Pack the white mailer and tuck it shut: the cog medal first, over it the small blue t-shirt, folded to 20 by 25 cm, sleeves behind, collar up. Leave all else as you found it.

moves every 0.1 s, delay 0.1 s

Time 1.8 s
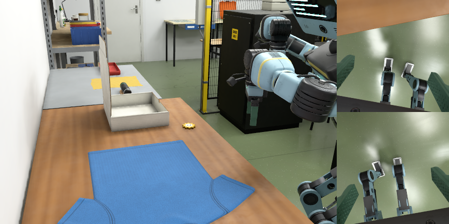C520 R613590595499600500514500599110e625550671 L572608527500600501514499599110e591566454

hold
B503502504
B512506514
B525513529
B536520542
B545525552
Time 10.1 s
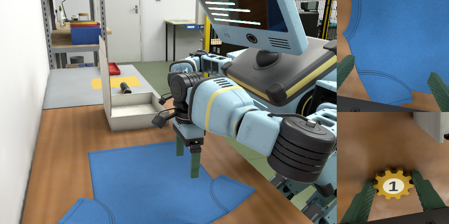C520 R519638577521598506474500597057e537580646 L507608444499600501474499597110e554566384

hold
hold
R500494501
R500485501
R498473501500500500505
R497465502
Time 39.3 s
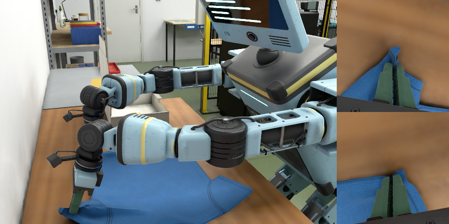C520 R430635505488599497474500597003e490582562 L434632428467594491474500597004e527580421

R503487501498500505500 L507475502499500503500
R504488502498500505500 L510477503499500503500
R506488502499500505500 L513479504499500503500
R508490502499500505500 L516481504500500503500
R509491502498500505500 L518483504500500503500
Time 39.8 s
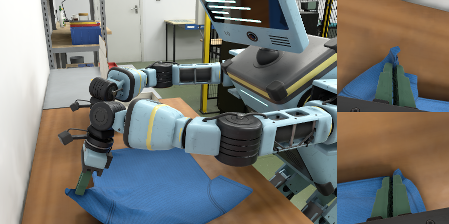C520 R433628506478597494474500597003e490579571 L439619430461591489474501597004e532573410

R509492503498500505500 L519484505499500503500
R509492503499500505500 L520486506499500503500
R510493502499500505500 L521488506499500503500e513491483
R511494502499500505500 L523490506500500503500e514490483
R511496503498500505500 L524493507500500503500e514493484
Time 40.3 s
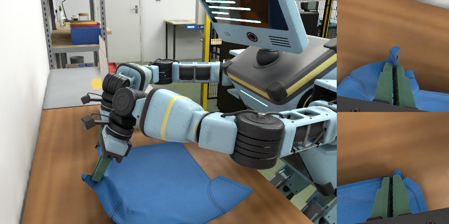C520 R438624507469595492474500597003e490578580 L450611433455588488474500597004e539569400

R511496503498499505500 L524495507499500503500e512498486
R512499504499500504500e502499514 L525499507499500502500e512500487
R512499504499500504500 L524499507499500502500
R512497503498500505500 L524497506499500503500
R512501504499500505500 L525502507499500503500
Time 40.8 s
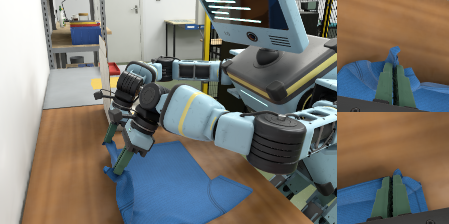C520 R444622509460591489474500597003e492577587 L463608436450585486474500597004e545567392

R511502503499500505500 L524503507499500503500
R511503503499500505500 L523506506500500503500
R509503502499500504500 L518506505500500502500
R506501501499500502500 L513505504500500501500
R503501501499500501500 L507503502
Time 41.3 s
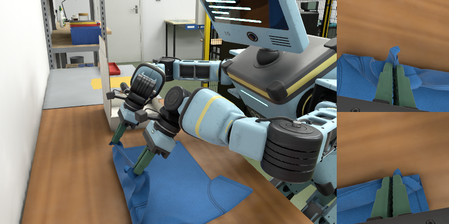C520 R449623511452587487474500597003e493578593 L474610439445582485474500597004e551568386

hold
hold
hold
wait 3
R502501500500500502500 L503503501499500501500
R503503501499500504500 L507507502499500502500
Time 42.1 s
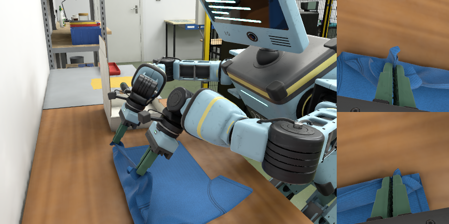C520 R450623511451586487474500597003e493578594 L475611439445582485474500597004e551568386

R504505502498500506500 L511511503499500504500
R505506502498500507500 L513514504499500505500
R506507502498500508500 L513516504499500505500
R506508501498500508500 L512517503499500504500
R505508501498500507500 L511518503498500504500
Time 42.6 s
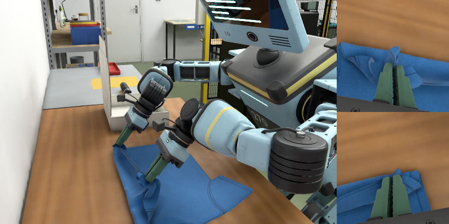C520 R453626512441579484474500597003e494581597 L481618441439577484474500597004e553572384

R504509501498500506500 L510519503498500505500
R504509501498500506500 L509519502499500505500
R504509501498500506500 L508520502499500505500
R503507501499500505500 L505516501499500504500e501509499
R502505501499500503500 L504511501499500503500e500504500
